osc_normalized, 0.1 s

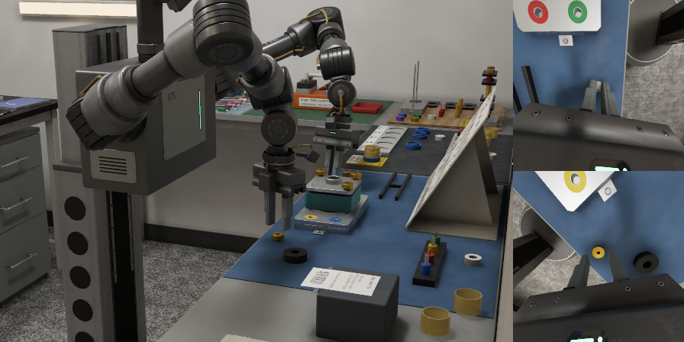R 417 -134 43, -1 0 -100, 92 -39 -1, 35. L 422 258 42, -4 -20 -98, -98 22 0, 10. Base. Camera 908 -1486 566, -36 89 -28, 93 37 0

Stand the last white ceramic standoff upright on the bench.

[0.000, 0.000, 0.000, 0.000, 0.000, 0.000, 0.37, 0.002, -0.011, 0.001, 0.125, -0.043, -0.053, 0.86, 0.000, 0.000, 0.000]
